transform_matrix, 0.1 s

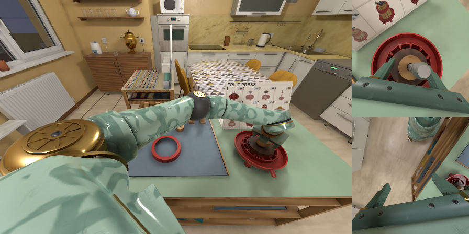R 390 -271 378, 0 0 -100, 0 100 0, 110. L 693 67 114, 49 -2 -87, -4 -100 -1, 79. Base. Head 50 40. Camera 132 65 565, 49 59 -64, 76 -64 0
right matrix: -1.000 -0.001 -0.002 0.390 -0.001 1.000 0.001 -0.271 0.002 0.001 -1.000 0.378; gripper: 0.110
left matrix: 0.868 -0.044 0.494 0.693 -0.042 -0.999 -0.016 0.067 0.494 -0.007 -0.869 0.114; gripper: 0.079
base: 0.000 0.000 0.000
head: 0.871 0.698

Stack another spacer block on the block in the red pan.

left matrix: 0.869 -0.045 0.493 0.693 -0.043 -0.999 -0.015 0.068 0.493 -0.008 -0.870 0.130
